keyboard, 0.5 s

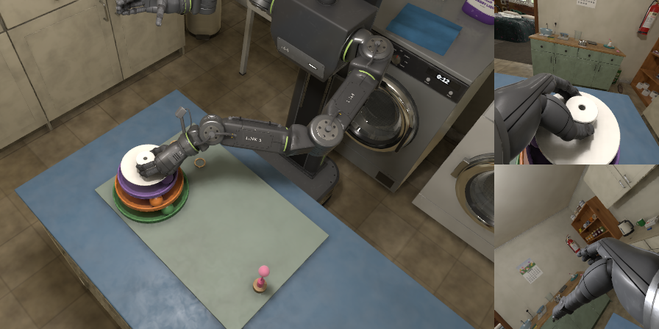R -204 606 853, -33 0 -94, -92 -21 32, 81, tips 13 -10 103, 18 89 104, 3 90 105, -11 90 102, -24 88 86. L -195 914 646, -73 63 28, 37 2 93, 42, tips 15 -11 104, 21 -66 105, 5 -67 105, -8 -36 47, -18 -35 43. Base. Camera 1076, 7 81 58, 100 -8 0

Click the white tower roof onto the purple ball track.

L> a2 f14 w1 x15 thumb 3 -2 -2 index 0 1 -1 middle 0 2 -1
